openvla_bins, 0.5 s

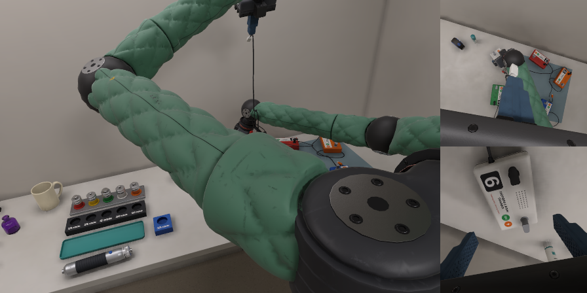R 84 7 1360, -22 74 64, -40 53 -75, 103. L 98 -366 958, -3 49 87, 94 -28 19, 0. Camera 845, -8 -84 -54

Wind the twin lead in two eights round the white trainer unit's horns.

128 128 128 128 128 128 239 128 128 128 128 128 128 0
